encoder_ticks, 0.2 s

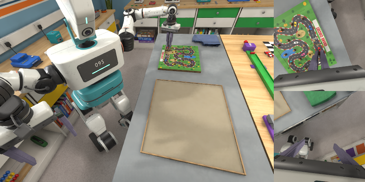R joints -7 126 27 116 130 -89 36, 341 -319 195, 0 0 -100, 0 -100 0, 128. L joints 80 139 -76 102 -81 96 -109, 62 648 78, 0 -1 -100, -96 -29 0, 10. Torso joints 195. Base. Camera 693 -212 628, -56 43 -71, 67 74 -8
1970,3486,2359,3365,3528,1037,2463,128,2954,3631,1186,3205,1132,3139,807,10,195,0,0,2048

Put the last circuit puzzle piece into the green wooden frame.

1971,3485,2358,3365,3528,1037,2463,128,2964,3628,1147,3210,1114,3103,807,0,195,0,0,2048
